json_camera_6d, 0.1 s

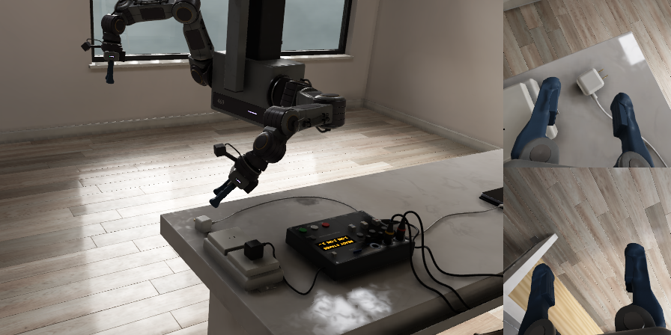R -480 -302 1790, -14 96 26, -28 -29 92, 72. L -82 70 1291, -70 66 28, 8 -32 95, 52. Base. Camera 645, 7 -93 -37
{"right": {"position": [-0.480, -0.302, 1.790], "rotation": [-0.949, -0.052, -0.310, -0.283, -0.287, 0.915], "gripper": 0.072}, "left": {"position": [-0.082, 0.070, 1.291], "rotation": [-0.712, -0.682, -0.170, 0.078, -0.317, 0.945], "gripper": 0.052}, "base": [0.000, 0.000, 0.000]}

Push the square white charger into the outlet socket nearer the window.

{"right": {"position": [-0.481, -0.302, 1.790], "rotation": [-0.949, -0.051, -0.311, -0.284, -0.287, 0.915], "gripper": 0.072}, "left": {"position": [-0.092, 0.069, 1.295], "rotation": [-0.704, -0.709, -0.033, 0.259, -0.300, 0.918], "gripper": 0.052}, "base": [0.000, 0.000, 0.000]}
